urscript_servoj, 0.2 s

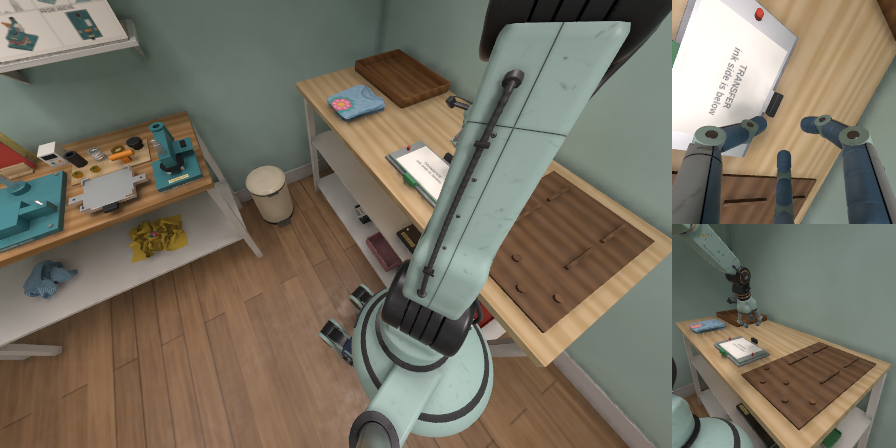R joints 79 14 110 25 31 13, 115 -528 147, 14 -40 -91, -35 -88 33, 45, tips 0 -31 147, 26 15 146, -26 15 146. Torso joints 210. Base. Camera 21 160 592, 35 -38 -86, -74 -67 0
servoj([1.3772, 0.2528, 1.9174, 0.4388, 0.5382, 0.2328])
rq_move(175)
set_thumb([0.000, -0.031, 0.147])
set_index([0.026, 0.015, 0.146])
set_middle([-0.026, 0.015, 0.146])
set_torso([0.210])
set_base([0.000, 0.000, 0.0000])

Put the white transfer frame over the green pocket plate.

servoj([1.3815, 0.2052, 1.9860, 0.5222, 0.4593, 0.1500])
rq_move(174)
